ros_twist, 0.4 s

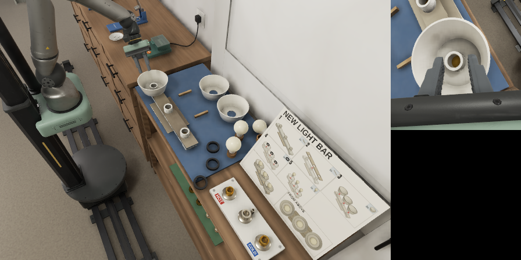R 420 -113 147, 0 -61 -79, -90 35 -27, 31. Base. Camera 150 -1098 953, 30 55 -78, 88 -47 1

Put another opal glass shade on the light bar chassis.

twist: {linear: {x: 0.182, y: -0.142, z: -0.021}, angular: {x: 0.04, y: -0.02, z: 0.60}}
gripper: {position: 0.034}
cmd_vel: {linear: {x: 0.000, y: 0.000}, angular: {z: 0.000}}
